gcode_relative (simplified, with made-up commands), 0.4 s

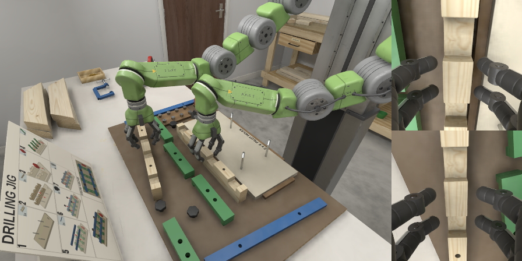R 672 -233 958, 0 0 -100, -98 21 0, 42, tips 18 -29 146, 18 29 147, -18 29 147, -18 -29 147. L 496 -92 923, 0 0 -100, -100 -1 0, 42, tips 18 29 147, 18 -29 146, -18 -29 146, -18 29 146. Base. Camera 828 400 1481, -40 -68 -61, -86 52 -1

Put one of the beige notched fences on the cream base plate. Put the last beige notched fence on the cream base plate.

T1 G91 G1 X1.3 Y-0.8 Z-26.7 A0.1 B-0.4 C0.1 S42.2
